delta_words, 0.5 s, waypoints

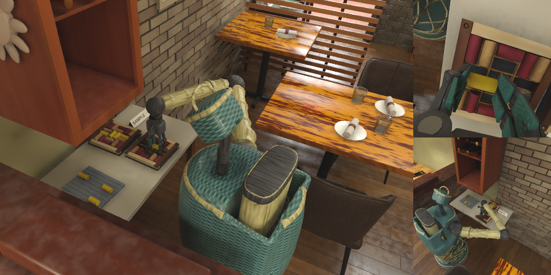R -197 1117 1274, -1 100 0, -88 -1 47, 48. Base. Camera 1202, 3 64 77, 100 -5 0

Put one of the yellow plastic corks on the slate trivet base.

R right 26 down 1 away 13 cw 1 tipright 1 close 9 B501500500
